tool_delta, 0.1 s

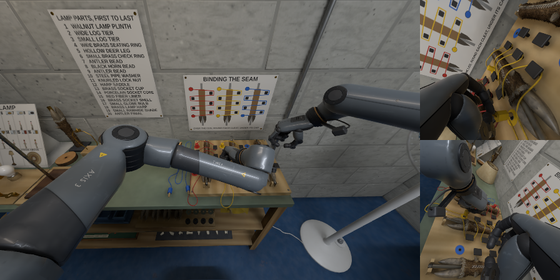R 271 362 396, 0 100 0, -90 0 44, 4, tips 18 32 107, 25 60 109, 6 44 75, -13 40 67. L 67 472 390, -42 90 4, 10 9 -99, 0, tips 15 -40 107, 24 -50 109, 6 -45 63, -14 -43 56. Base. Head 0 40. Camera 1286, 0 64 77, 100 0 0

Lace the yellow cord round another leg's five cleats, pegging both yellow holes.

R500500500500500500501t500500500i500500500m500499501r500500500 L498508500500500500500t503493497i499507495m500500500r500500500 B500500500
